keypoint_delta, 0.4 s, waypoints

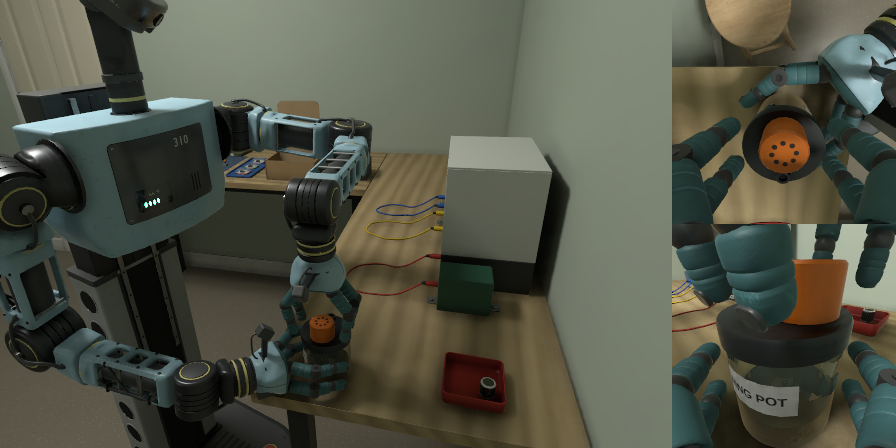R -42 524 576, 88 14 46, 46 0 -89, 105, tips 18 -60 131, 19 61 131, -19 60 131, -19 -61 131. L -41 445 562, 0 100 0, -96 0 28, 71, tips 19 44 131, 19 -44 131, -19 -43 131, -19 42 131. Base. Camera 1364, -2 42 91, 100 4 0

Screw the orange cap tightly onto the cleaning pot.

R484496491502501496498502504t500500500m500500500r500500500 L477428548518502439515491494t501500499i500500500m500501500r500500500 B500500500
